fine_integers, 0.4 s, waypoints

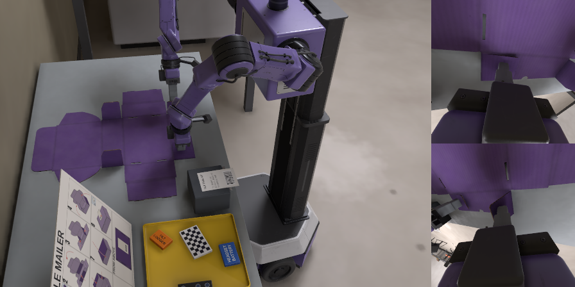R 378 -91 65, 5 37 -93, -12 -92 -37, 0. L 403 110 21, -3 -26 -96, -12 -96 27, 0. Base. Camera 665 1267 1147, -23 -69 -68, -95 30 2
37754,-9093,6497,-27529,1818,-386,0,40255,11035,2106,28665,-1856,-205,0,0,0,0

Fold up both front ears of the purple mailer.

38232,-5584,3848,-28042,1854,-336,0,40191,10888,1732,28583,-1833,-210,33,-1,0,-3
